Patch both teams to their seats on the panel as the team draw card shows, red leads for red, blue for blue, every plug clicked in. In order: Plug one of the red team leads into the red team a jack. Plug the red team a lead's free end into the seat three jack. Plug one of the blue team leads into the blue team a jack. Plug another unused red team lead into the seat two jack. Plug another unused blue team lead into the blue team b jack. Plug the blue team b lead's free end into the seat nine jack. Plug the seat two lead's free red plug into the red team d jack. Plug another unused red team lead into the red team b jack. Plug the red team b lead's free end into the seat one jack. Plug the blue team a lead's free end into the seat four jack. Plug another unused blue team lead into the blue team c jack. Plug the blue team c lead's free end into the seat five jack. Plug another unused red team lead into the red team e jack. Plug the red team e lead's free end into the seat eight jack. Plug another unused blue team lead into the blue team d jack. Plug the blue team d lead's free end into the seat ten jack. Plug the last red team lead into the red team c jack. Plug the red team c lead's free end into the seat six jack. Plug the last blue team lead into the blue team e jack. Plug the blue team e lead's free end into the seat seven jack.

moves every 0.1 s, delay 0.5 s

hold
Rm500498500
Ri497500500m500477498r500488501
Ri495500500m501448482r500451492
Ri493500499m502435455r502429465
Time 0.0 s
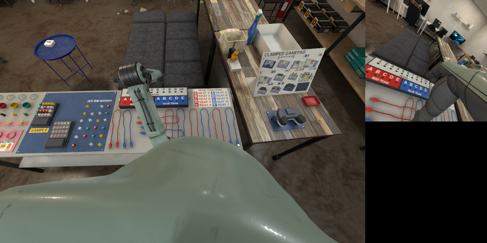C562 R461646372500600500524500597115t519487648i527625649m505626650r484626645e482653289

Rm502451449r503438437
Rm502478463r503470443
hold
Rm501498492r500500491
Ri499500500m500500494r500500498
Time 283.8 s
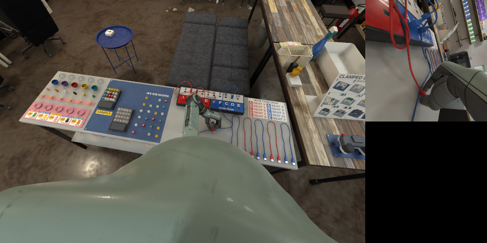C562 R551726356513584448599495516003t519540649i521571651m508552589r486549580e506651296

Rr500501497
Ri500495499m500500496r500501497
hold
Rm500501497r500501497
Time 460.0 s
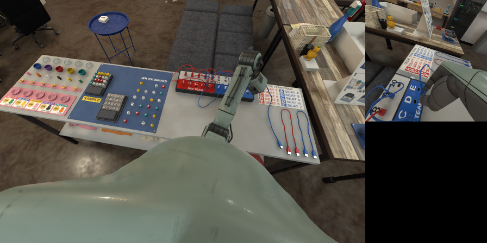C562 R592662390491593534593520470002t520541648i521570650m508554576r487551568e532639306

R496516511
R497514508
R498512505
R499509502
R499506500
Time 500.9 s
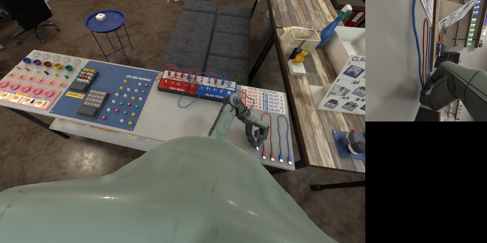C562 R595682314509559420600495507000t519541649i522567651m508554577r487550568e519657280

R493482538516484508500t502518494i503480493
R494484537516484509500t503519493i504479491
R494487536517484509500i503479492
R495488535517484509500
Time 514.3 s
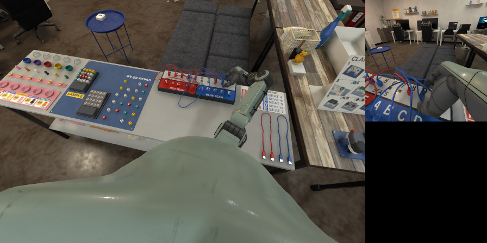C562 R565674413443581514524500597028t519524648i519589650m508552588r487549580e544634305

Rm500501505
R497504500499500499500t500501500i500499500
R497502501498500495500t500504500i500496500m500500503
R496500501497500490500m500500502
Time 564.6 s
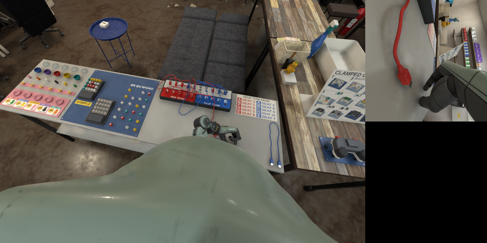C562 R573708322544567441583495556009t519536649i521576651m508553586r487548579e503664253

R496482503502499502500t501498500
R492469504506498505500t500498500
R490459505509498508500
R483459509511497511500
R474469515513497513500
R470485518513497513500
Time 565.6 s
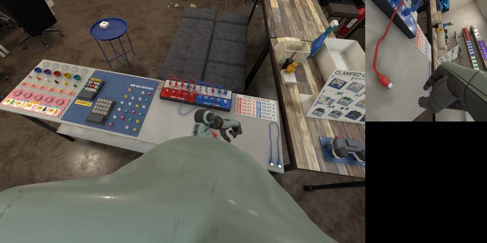C562 R566690327536581455580497559011t520535649i521577651m508553590r487548580e502664251

R496507502501500501500
hold
R500501500500500501500
hold
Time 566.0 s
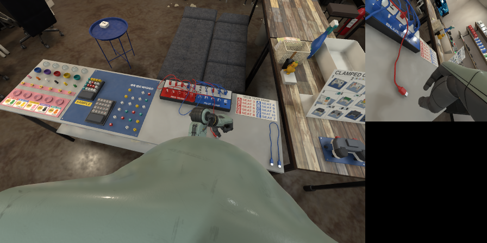C562 R554692334525591468579500562011t520535649i521577651m508553590r487548580e502664250

hold
hold
R495507506493500493500
R490515512486501486500
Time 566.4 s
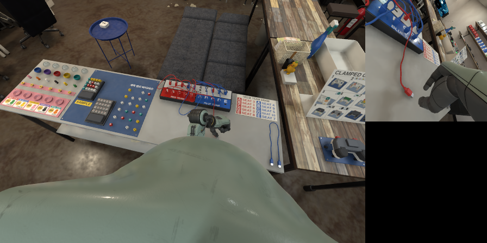C562 R552695335525592469579500562011t520535649i521577651m508553590r487548580e501664249

R488518513484501484500
R491518510485501485500
R494516506488500488500
R497515503491500491500
R499515501495500495500
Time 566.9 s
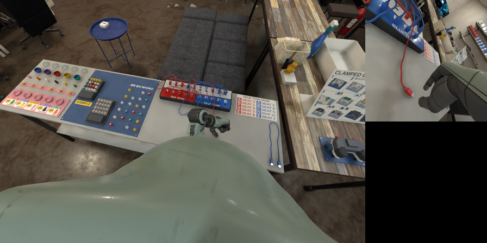C562 R551696336528590465579500562011t520535649i521577651m508553590r487548580e502664252

R500513500
R500507500
hold
hold
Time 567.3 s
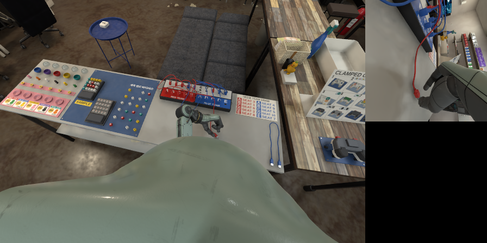C562 R548704339547569445579495561011t520535649i521577651m508553590r487548580e501662264

Rt501503500i500497500
R500501500t500506500i500494500
Ri500494500
Rt501506500i501493500
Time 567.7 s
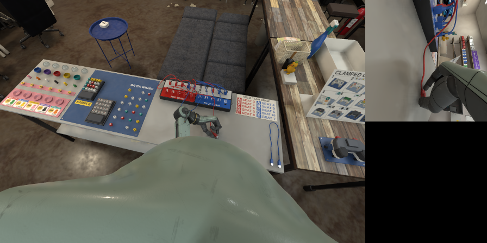C562 R548708339549566443579495561011t519535649i521577651m508553590r487548580e501662265

Rt501505500i501493500
Rt501502499i500497499
Rt502511496i502488495m500500498r500500498
Rt503522492i504478491m500499496r500500496
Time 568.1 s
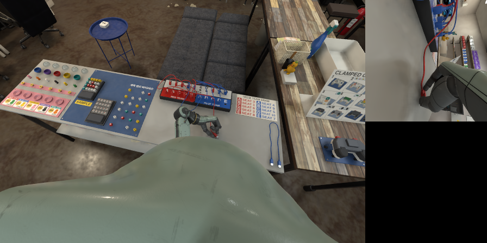C562 R548708339549566443579495562006t518538649i521574651m508553590r487548580e501662265

Rt504526490i505475489
Rt503522492i504478491m500500496r500500496
Rt503524491i503476490m500500496r500500497
Rt504526490i500473488m500500496r500500497
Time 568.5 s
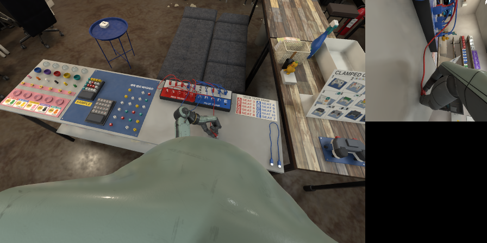C562 R548708340549567443579495562002t518540649i521571651m508553590r487548580e501662265

Rm500500496r500501497
Rm500500496r500501497
Rm500500496r500501497
R500500500
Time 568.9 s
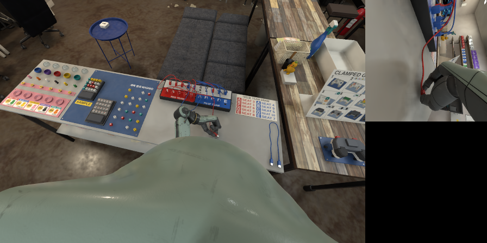C562 R548707340549567444579494561000t518543648i525569650m508552585r487549575e501662266

R500492500m500501497r500501497
R500483501501501501500
R498476506508506503500t504520493i502480492r500501498
R496473512515511505500t503516495i501484494m500501498r500502499
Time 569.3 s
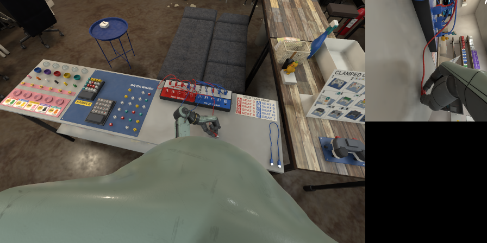C562 R548708340549566444579494562000t518542648i523569650m508552580r487549571e501662265

R494474517518514506500t503514496i501485495
R493477520519515506500t502512497i501487496m500501499
R492478522519515506500
R491479522519515506500
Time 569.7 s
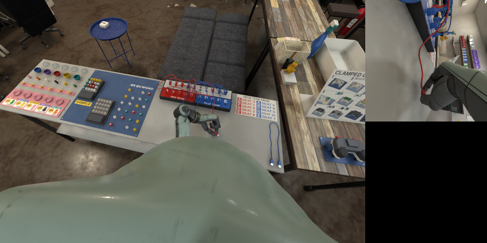C562 R548703340547568444580494560000t518542648i523569650m508553576r487551568e501662265

R491480523519516506500
R491479524518517507500
R491479524517517507500
R492480524517517507500
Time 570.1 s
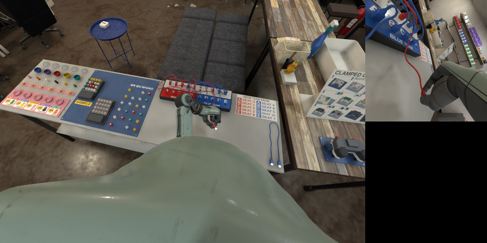C562 R544693348529586459591487539001t517541649i522569650m508554575r487552567e501661271

R493483522515514506500t501514495i502486495m500500501
R496491513509508503500t501517494i503483493
R499498504t501515495i503485494
Rt501513496i502487495
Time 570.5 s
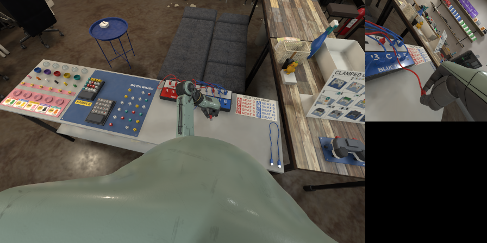C562 R539684360512597480599489511002t517541649i522569650m508554575r487552567e501658281

Ri502488496
hold
R499499501t502514496i502486496
R493497505503501501500i502485495
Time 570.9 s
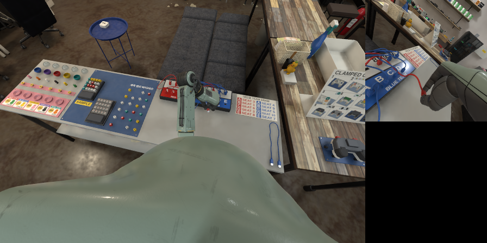C562 R537678368504600497600496492001t516541648i522569650m508554576r487552567e502655288

R485495510507503501500
R478492515512506501500t502515495
R474490519516509502500
R475490522518510503500
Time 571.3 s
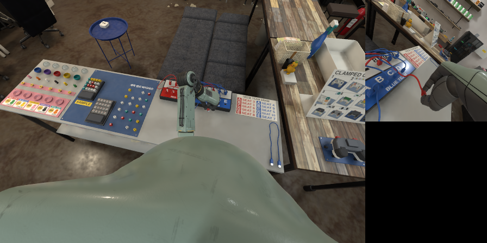C562 R537678368504600497600496492001t516542648i522569650m508554576r487552567e502655289

R479490525520511503500
R485490529520511504500
R492491532520511505500
R500494536520511506500t503516495i503484494
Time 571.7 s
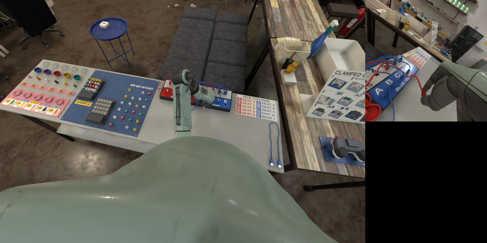C562 R529676374503599511599499485001t515542648i522569650m508554576r487552567e500654290

R506497540519510506500t503519493i503480492
R512501541513507504500t503523492i503477490
R517505539507504502500t504526490i504475489
R519509533t505529489i505472487
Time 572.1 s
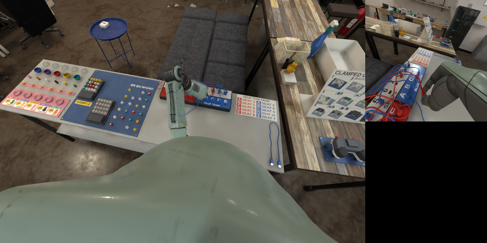C562 R521671388503592540595510470001t515542648i522569650m508554576r487552567e497653293

R518513525501500500500t506532487i506469485
R514515517
R511514510i505470485
R506509504500500500500t509531487
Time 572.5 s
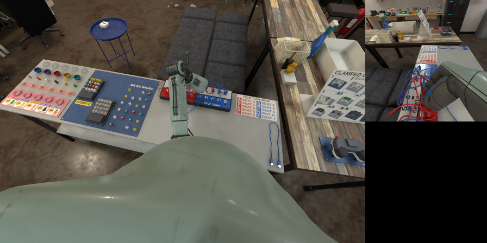C562 R524670406503581559589525462000t514542648i522568650m508554576r487552567e498649299

Rt510528489i504473487
Rt510525491i504476490
Rt509518494i502483493m500500499r499500499
Rt508514496i501487495
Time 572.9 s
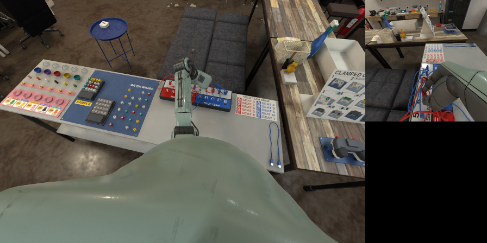C562 R531676417503580561588526461000t511543647i523568650m508554576r487552567e500644307

hold
Rr500500501
hold
hold
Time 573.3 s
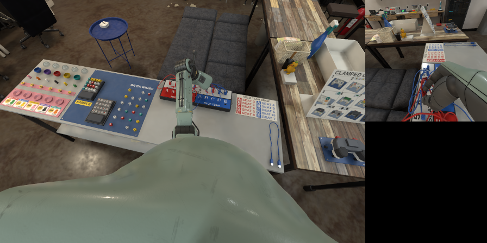C562 R532677417503579561588526461000t512543647i522568650m508554576r487552567e501644308

R502510502496502504500
R503520505492504508500t502514496i502487495m500500501
R502523508489503507500i503486495
R500523508488500504500t503517495i503484494
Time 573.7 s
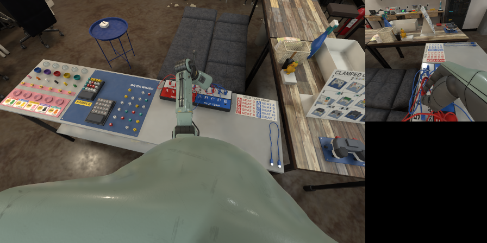C562 R532677417503579561588526461001t516542648i522569650m508554575r486552567e501644307

R500519506490499502500t506519494i503482493
R500516504493499502500t506521493i503479492
R500513503496499501500t506523492i504477491
R500510503t504517495i502484494m500500499
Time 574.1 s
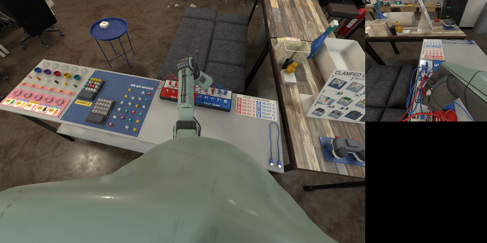C562 R533685419499585552584529455001t515541648i522569650m508554576r486552567e503638315

R500508502t504512497i500489496r500500499
R501506501
R502504501
R503502502t503514496i502488496m500500501r500499500
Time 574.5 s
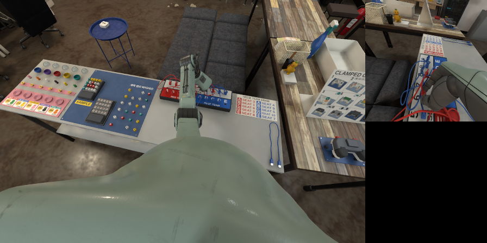C562 R533692421496591542584526453001t517542648i522569650m508554576r486552567e504632321

R504502502500500499500t503517495i502485495
R503502502502500497500t503520494i502483494
R500503500504501491500t503522492i503480492
R496503497506503486500t504525491i504478491
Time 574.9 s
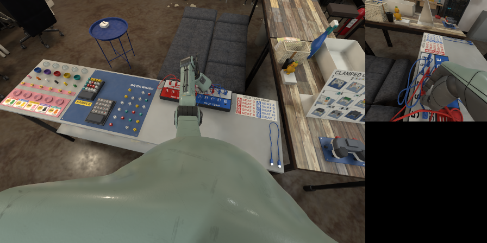C562 R533695421496591542584526453002t518540649i522568650m508554575r486552567e504630323

R493504496509504485500t504527490i504475489
R493506495511505486500
R494506494512504489500i503475489
R496506493512500493500
